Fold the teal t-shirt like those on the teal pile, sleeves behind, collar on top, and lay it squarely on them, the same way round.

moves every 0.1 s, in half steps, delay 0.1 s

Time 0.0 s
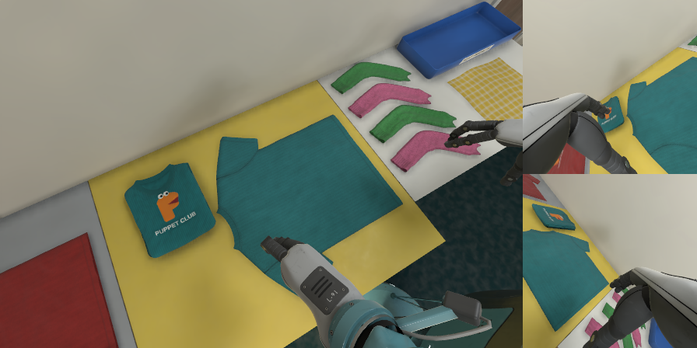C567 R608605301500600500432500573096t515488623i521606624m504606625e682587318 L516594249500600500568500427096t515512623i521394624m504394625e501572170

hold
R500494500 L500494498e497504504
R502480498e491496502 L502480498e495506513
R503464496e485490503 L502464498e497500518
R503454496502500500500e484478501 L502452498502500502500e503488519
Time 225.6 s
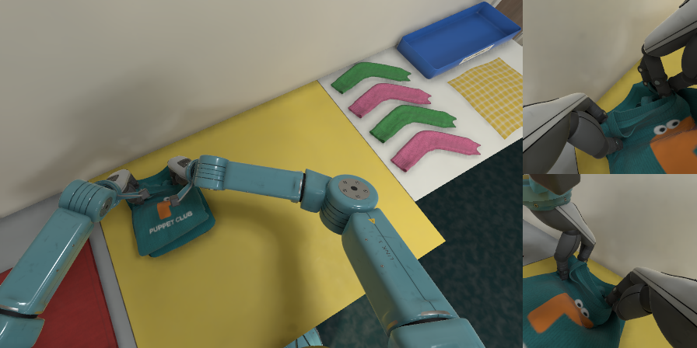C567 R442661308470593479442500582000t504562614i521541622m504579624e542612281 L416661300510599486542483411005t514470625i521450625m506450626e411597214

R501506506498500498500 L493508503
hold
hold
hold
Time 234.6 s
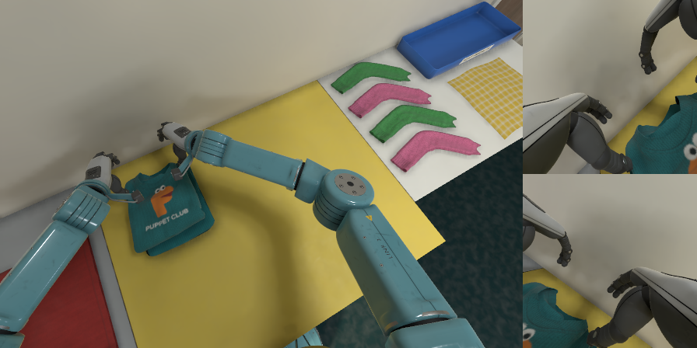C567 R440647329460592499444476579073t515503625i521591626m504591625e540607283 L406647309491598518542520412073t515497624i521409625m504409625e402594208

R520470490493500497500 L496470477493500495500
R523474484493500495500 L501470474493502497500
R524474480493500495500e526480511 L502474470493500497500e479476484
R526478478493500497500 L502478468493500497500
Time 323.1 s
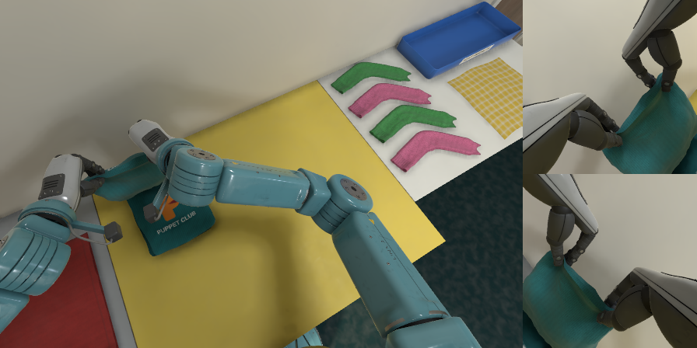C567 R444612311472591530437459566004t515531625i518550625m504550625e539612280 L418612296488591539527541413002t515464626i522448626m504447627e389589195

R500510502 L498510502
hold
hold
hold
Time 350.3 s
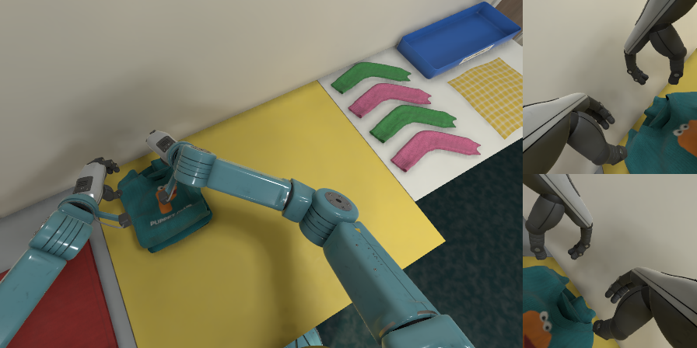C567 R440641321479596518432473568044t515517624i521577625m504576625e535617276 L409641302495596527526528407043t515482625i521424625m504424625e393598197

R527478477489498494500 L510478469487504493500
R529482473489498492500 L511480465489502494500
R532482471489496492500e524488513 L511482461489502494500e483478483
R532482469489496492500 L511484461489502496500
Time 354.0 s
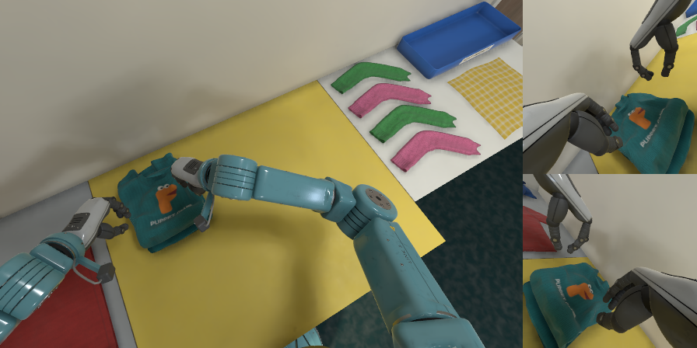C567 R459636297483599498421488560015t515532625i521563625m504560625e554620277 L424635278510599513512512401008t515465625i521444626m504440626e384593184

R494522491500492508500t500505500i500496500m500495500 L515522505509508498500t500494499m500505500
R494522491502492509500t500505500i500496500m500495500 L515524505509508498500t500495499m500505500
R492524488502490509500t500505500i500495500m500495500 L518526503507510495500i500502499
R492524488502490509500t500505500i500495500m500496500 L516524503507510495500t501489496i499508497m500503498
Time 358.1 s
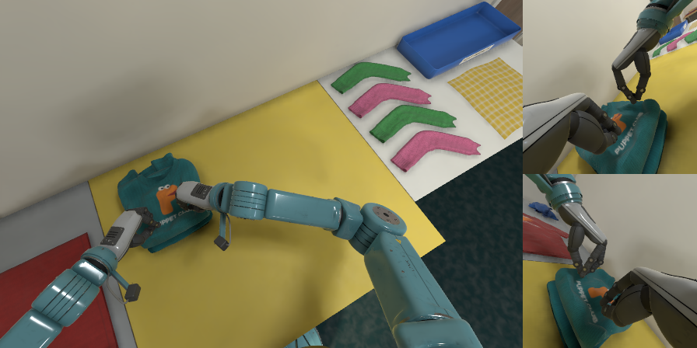C567 R456649289469595497415474547008t513537624i524562628m501558628e562628271 L434649277519595525495526404007t513463623i524446627m502437628e385604180

R508494501500500498500t501454500i500537499m501543499 L493492493t501546500i501457500m501464499
R510492502i498527496m502528496 L492492490498498502500m502478498
R512490502502502498500m503513497 L492492490498498502500i496484497m501487497
R514488503503502496500t501496499m502505498 L490490488m501494498
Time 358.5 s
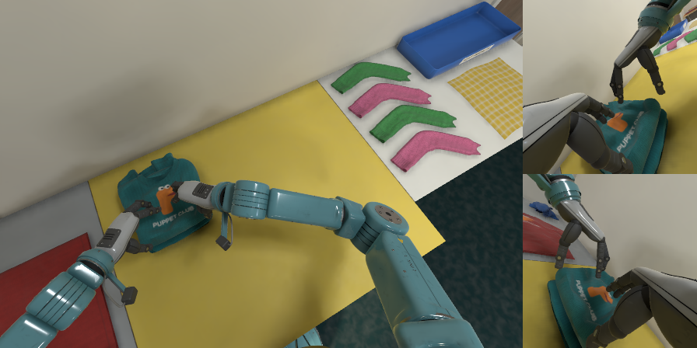C567 R458647290470595498415475547093t514492624i522599626m503600626e563627272 L433647275517596524496525403091t514508624i525402627m504402627e384603178

R514488501501502496500t501500500i499502499m501502499 L488488488497498504500t500501500
R514488501501502496500 L488486488
R516488501 L488486486497498504500
R518486501503502496500m500499500 L487486483t501499501i499499500
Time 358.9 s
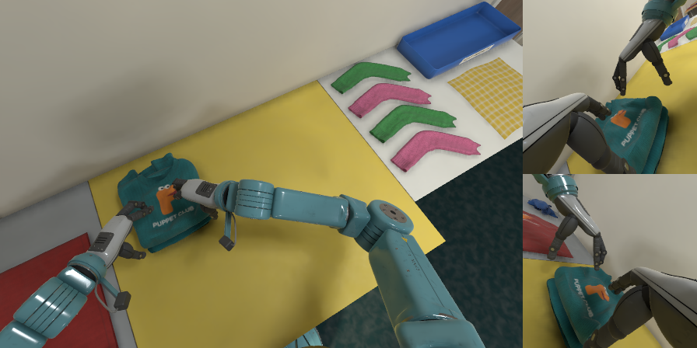C567 R461645290473596499415476548093t515492624i521597627m504602626e565625272 L430644272515596523497523403095t514509624i522400626m504398626e382601176

R518486501503502496500 L487486483497498504500
R518484503501502496500 L485486483497498504500m500501500
R520484504501502496500 L483486483497498504500t500499500e490480486
R520484502501502496500 L485484483497498504500
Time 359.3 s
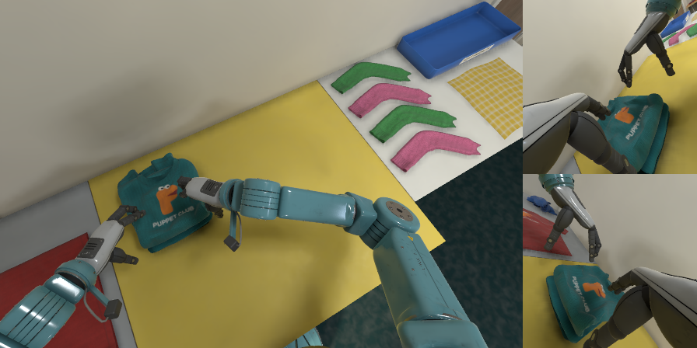C567 R465642291475597501415478549092t515492624i521597627m504601626e567623274 L427642269512597521497522402094t515508624i521399626m504399626e381598173

R520484502503502496500 L483484483497498504500
R520484502503502494500 L483482483497498504500
R520484502501502494500 L483482483497498504500
R520484502501502496500 L485482481497498504500
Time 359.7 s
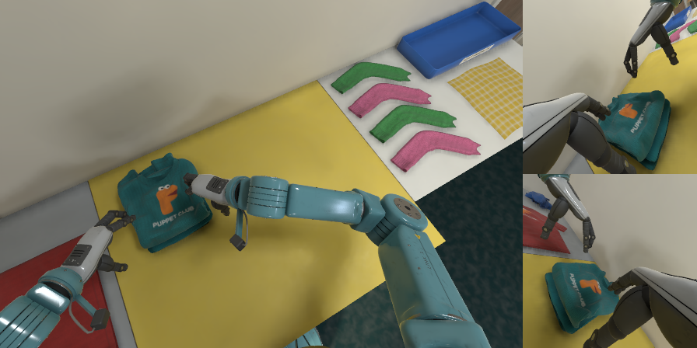C567 R469638291478598503415480550092t515492624i521597627m504601626e569621275 L423638265509598520498520402094t515508624i521399626m504399626e379595169

R522484502501502496500 L483484481497498504500
R522482502503502496500 L483484483497498504500
R520484504503502494500 L485484483497498504500
R518484503501502494500 L485484483497498504500
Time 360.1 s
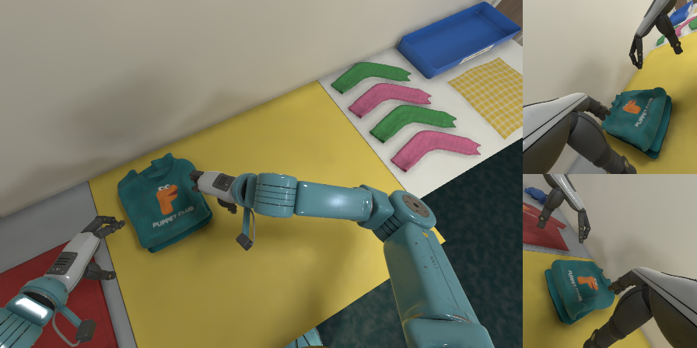C567 R475634292482598505416482551092t515492624i521597627m504601626e572619276 L420634261506598518499518402094t515508624i521399626m504399626e377592166

R518484503501502496500 L485486483497498504500
R518484501501502496500 L485486483497498504500
R518486501503502496500 L486486485497498504500
R518488501503502496500 L486486485497498504500
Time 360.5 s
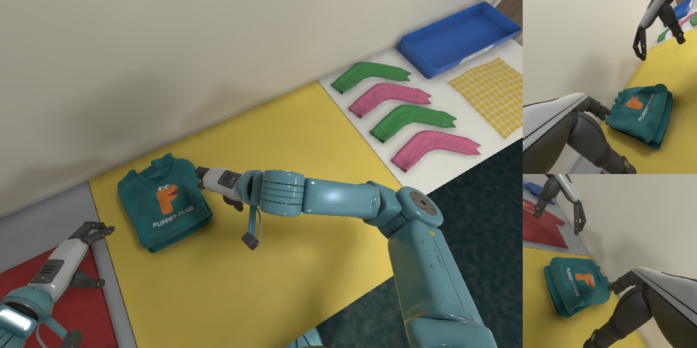C567 R479631292484599506416484552092t515492624i521597627m504601626e574616277 L416631257503599516501516401094t515508624i521399626m504399626e377589162

R516488501501502496500 L488488486497498504500
R514488501 L488488488
R512488502500502498500 L488488490498498502500
R512490502 L492490490
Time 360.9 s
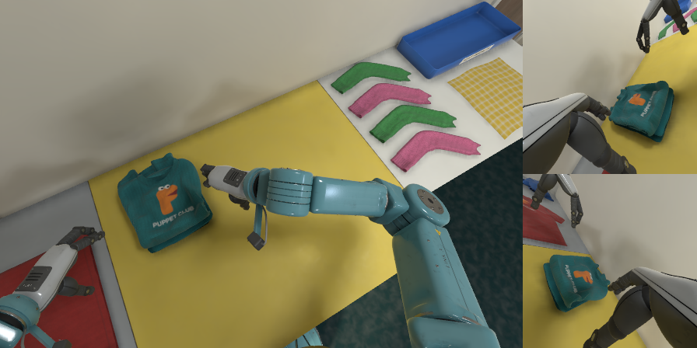C567 R482629292486599507416485553092t515492624i521597627m504601626e576614277 L414629254501599515502515401094t515508624i521399626m504399626e376588160

R512492502500502498500 L494492491500498502500
R510494502 L494494491
R506494501500500498500 L493494493500500502500
R504496501 L494496497498500502500
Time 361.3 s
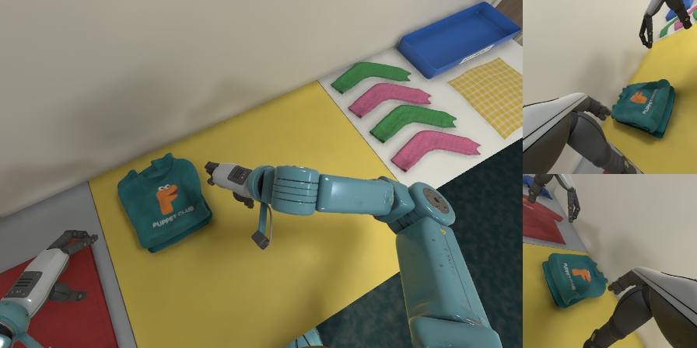C567 R484627293488599507417486553092t515492624i521597627m504601626e577613277 L412627252500599515502515401094t515508624i521399626m504399626e376587158

hold
hold
hold
hold
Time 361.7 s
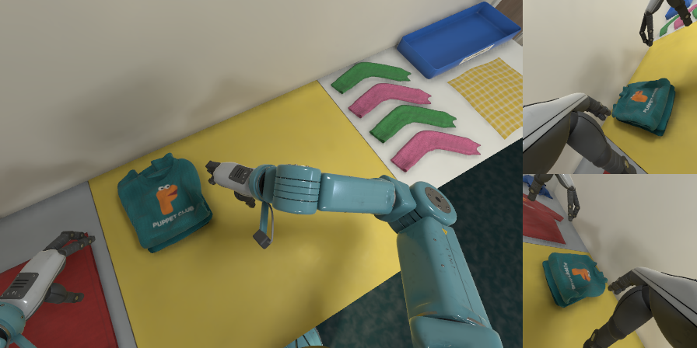C567 R484627293488599507417486553092t515492624i521597627m504601626e577613278 L412627252500599514502514401094t515508624i521399626m504399626e376586158

hold
hold
hold
hold
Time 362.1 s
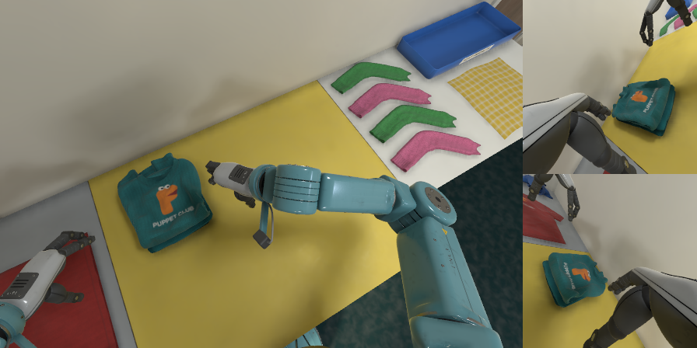C567 R484627293488599507417486553092t515492624i521597627m504601626e577613278 L412627252500599514502514401094t515508624i521399626m504399626e376586158

hold
hold
hold
hold
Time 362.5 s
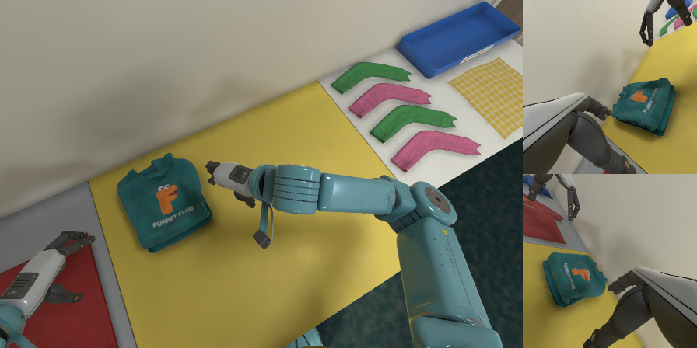C567 R484627293488599507417486553092t515492624i521597627m504601626e577613278 L412627252500599514502514401094t515508624i521399626m504399626e376586158

done
